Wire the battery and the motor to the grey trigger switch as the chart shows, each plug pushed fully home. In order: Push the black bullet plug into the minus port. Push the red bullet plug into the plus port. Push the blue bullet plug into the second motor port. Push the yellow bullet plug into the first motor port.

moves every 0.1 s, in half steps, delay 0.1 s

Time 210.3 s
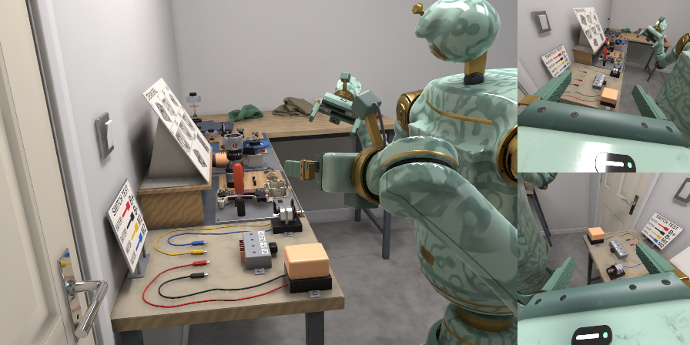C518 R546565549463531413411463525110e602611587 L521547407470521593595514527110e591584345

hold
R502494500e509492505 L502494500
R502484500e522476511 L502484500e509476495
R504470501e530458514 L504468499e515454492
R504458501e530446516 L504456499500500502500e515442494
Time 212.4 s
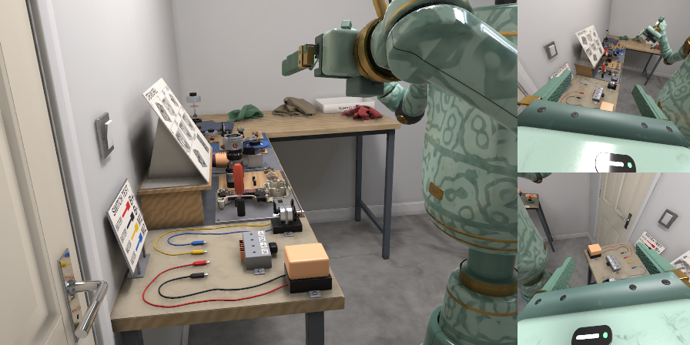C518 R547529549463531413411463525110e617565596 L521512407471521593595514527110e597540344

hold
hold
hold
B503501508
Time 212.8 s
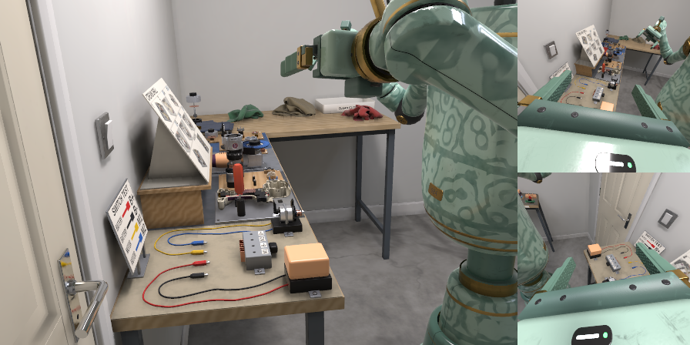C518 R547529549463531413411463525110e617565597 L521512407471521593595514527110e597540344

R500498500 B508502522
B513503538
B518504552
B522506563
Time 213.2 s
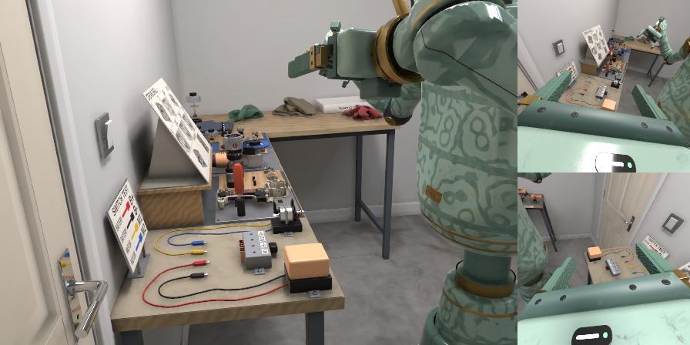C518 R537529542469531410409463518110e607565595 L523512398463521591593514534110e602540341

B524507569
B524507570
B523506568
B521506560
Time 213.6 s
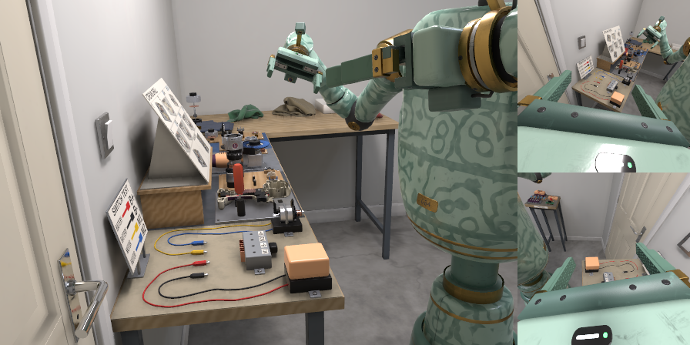C518 R516529518488531406407463499110e575565585 L531512374446521581584514552110e619540335

B517505547
B511503532
B505501515
hold
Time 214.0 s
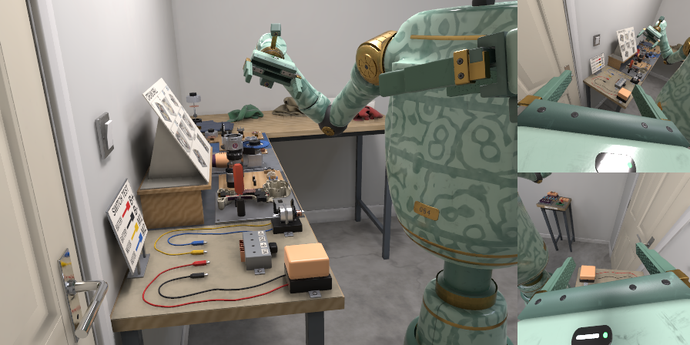C518 R506529501500531405408463488110e553565573 L538512360436521574577514562110e632540332

hold
hold
hold
hold
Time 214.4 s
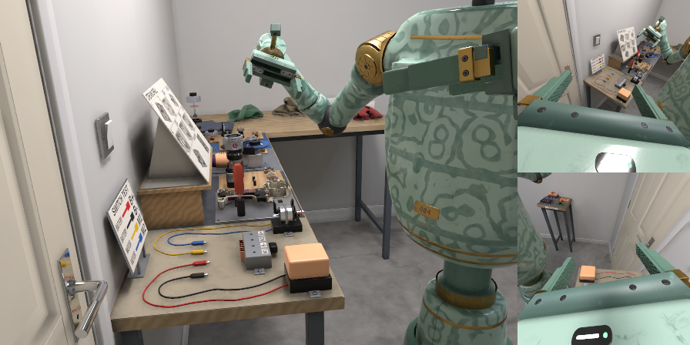C518 R506529502500531405408463488110e552565573 L538512361436521574577514562110e633540332

hold
hold
R500500498
R497500492498500500500
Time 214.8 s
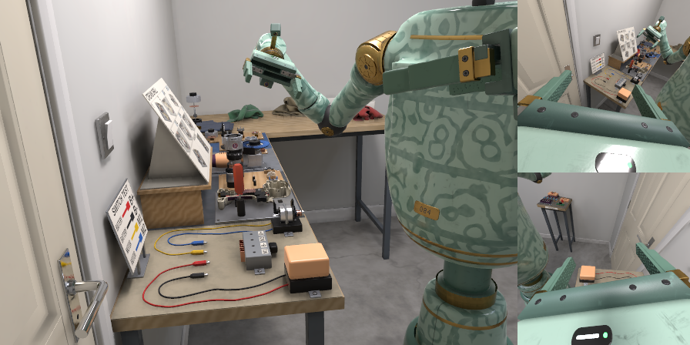C518 R506529502500531405408463488110e552565573 L538512361436521574577514562110e633540332

R492498485e496496503
R485498478494502501500e497490506
R480500470492502503500e497490508
R477500461490504501500e493488507
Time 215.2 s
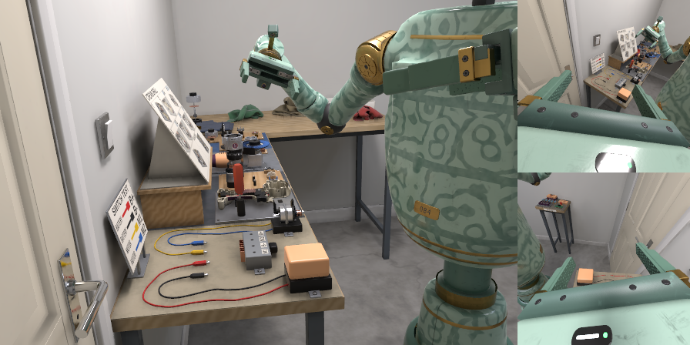C518 R503529498499528404408462490110e551564573 L538512361436521574577514562110e633540332

R474500455488506500500e491486505
R473502449486506500500e491484507
R470504445484508498500e491482509
R468508442481512494500e489480510
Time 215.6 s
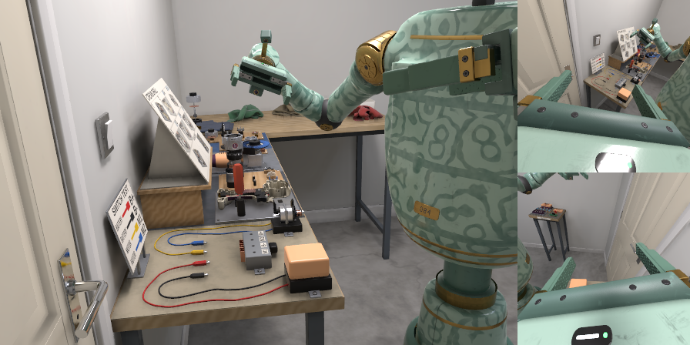C518 R497530488496520402408461496110e549561575 L538512361436521574577514562110e633540332

R468512442481514493500e489482510
R468518444481516491500e489480508
R467524450480520487500e491478509
R466532458482524484500e491478509
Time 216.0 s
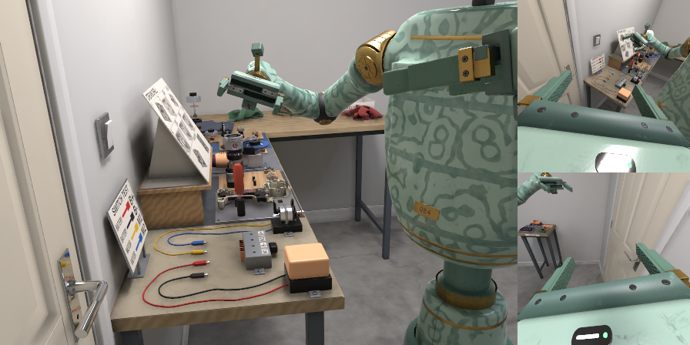C518 R490533475487507401406467510110e546557577 L538512361436521574577514562110e633540332

R465540466483526482500e489478510
R464550475485530482500e489474510
R466560484487532482500e489474510
R471564496491534481500
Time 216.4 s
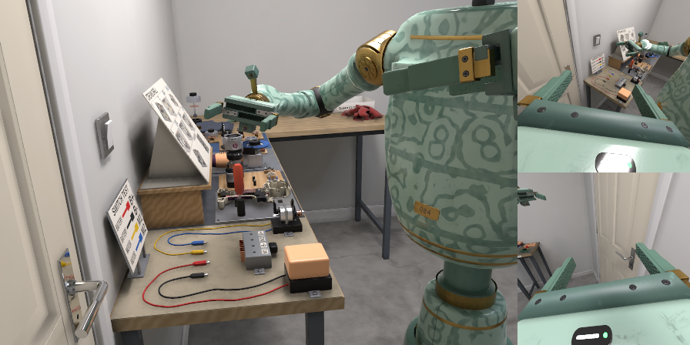C518 R483542469468499405407481532110e544552579 L538512361436521574577514562110e633540332

R475570507496534482500
R480570517500534484500
R483568524502532486500e489472508
R488566530505530489500e491476505
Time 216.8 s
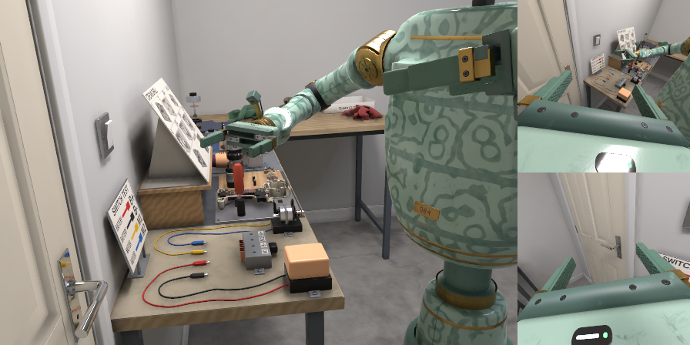C518 R478557471446501416416493554110e542548580 L538512361436521574577514562110e633540332

R490560534505528491500e492482503
R494552533507524493500e492482503
R498542531507520495500e492484503
R500532526506516497500e494488503
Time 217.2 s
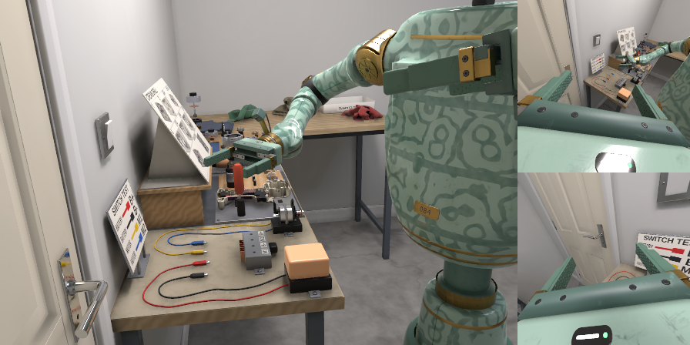C518 R476570478430508429428495570110e540543581 L538512361436521574577514562110e633540332

R501524520504512497500e496492501
R500514512e498494500
hold
R500500502500502500500
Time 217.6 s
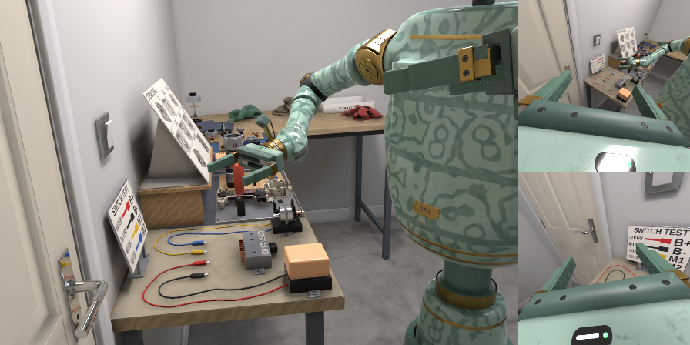C518 R476574481427510433432495573110e540542581 L538512361436521574577514562110e633540332

hold
hold
hold
hold
R491508493505502489500
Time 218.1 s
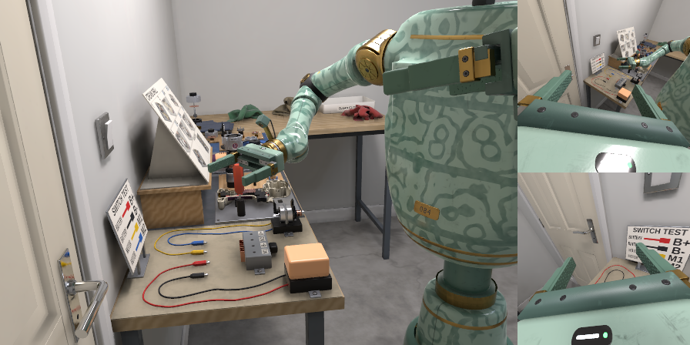C518 R476574481426510433433495574110e540542581 L538512361436521574577514562110e633540332

R482518488509506479490
R476524485512508472500
R476528485514510470480
R476530485516510468500
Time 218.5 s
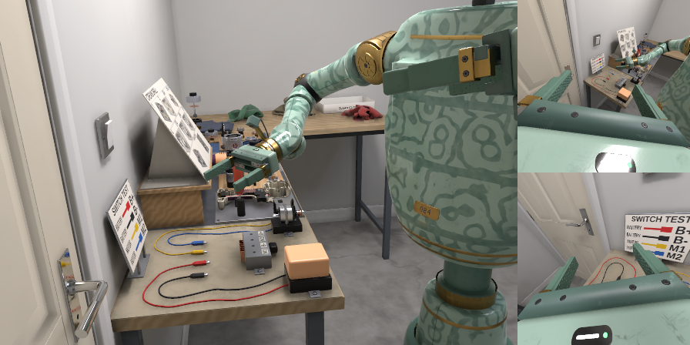C518 R472578479426526438436500577090e535542579 L538512361436521574577514562110e633540332

R478532485516510466489
R478532485515512464500
R480534487515512464490
R480534487515510464500
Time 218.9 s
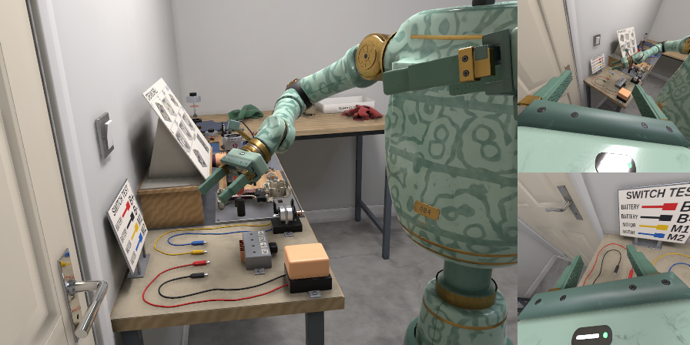C518 R467584476430549449444506583069e528545573 L538512361436521574577514562110e633540332

R480534489515510464490
R482536488516510466500
R484538488516512466490
R485538490515512464500
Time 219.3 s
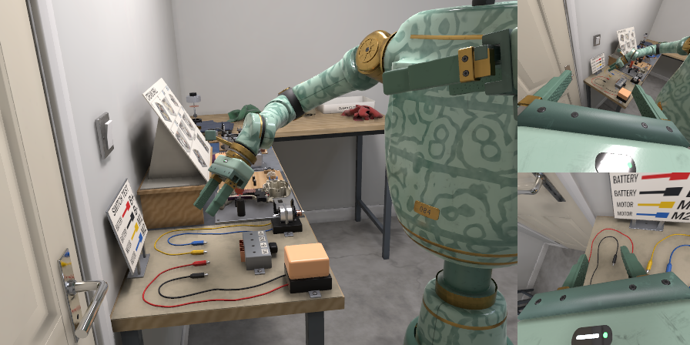C518 R462593473443573462454510588049e519551561 L538512361436521574577514562110e633540332

R486536490515512464489
R487536492516510466500
R489538493516510468490
R489538493516512468500
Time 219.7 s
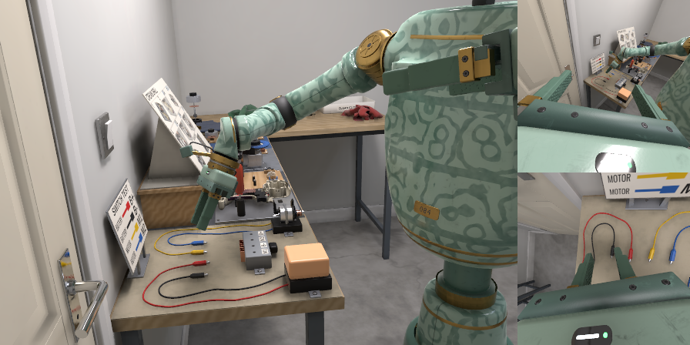C518 R459600471460587473463511592028e514554553 L538512361436521574577514562110e633540332

R491540493516512466496
R493540495514510466500
R494540497514510468500
R494540499516512468500
